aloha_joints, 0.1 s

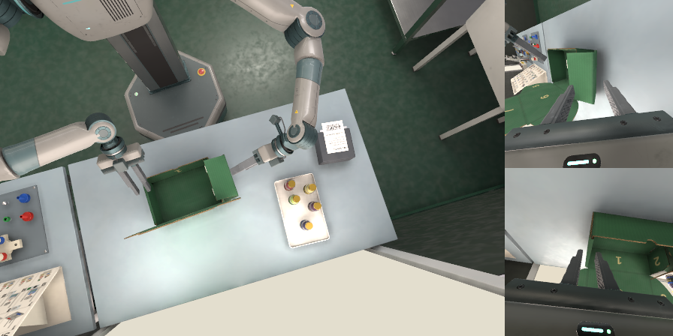R joints 87 32 -112 129 -147 85 -71, 593 -123 114, 64 -1 -77, 2 100 0, 28. L joints 53 49 -54 85 -70 71 -150, 642 218 120, 2 -76 -65, -13 64 -75, 66. Torso joints 738. Base. Camera 798 203 1132, -14 5 -99, 34 94 0
[0.918, 0.849, -0.943, 1.484, -1.218, 1.233, -2.627, 0.52, 1.510, 0.559, -1.953, 2.250, -2.569, 1.475, -1.235, 0.22, 0.738, 0.000, 0.000, 0.000]

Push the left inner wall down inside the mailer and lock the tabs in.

[0.940, 0.805, -0.973, 1.501, -1.295, 1.247, -2.695, 0.52, 1.455, 0.547, -1.982, 2.163, -2.661, 1.418, -1.248, 0.22, 0.738, 0.000, 0.000, 0.000]
